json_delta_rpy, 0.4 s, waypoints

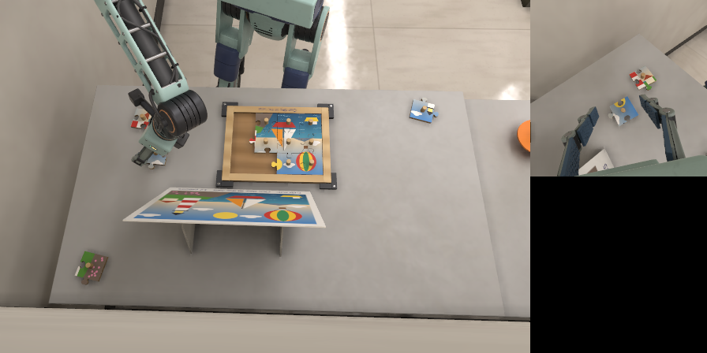R 526 -93 87, 0 -54 -84, -100 0 -1, 90. Base. Camera 775 331 895, -32 -15 -94, -39 92 -1

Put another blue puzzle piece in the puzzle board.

{"arm": {"position": {"x": -1.0, "y": 0.4, "z": -6.6}, "rotation": {"roll": -0.1, "pitch": -0.1, "yaw": 0.1}, "grip": 0.40}, "base": {"forward": 0.0, "left": 0.2, "turn_left": 0.0}}
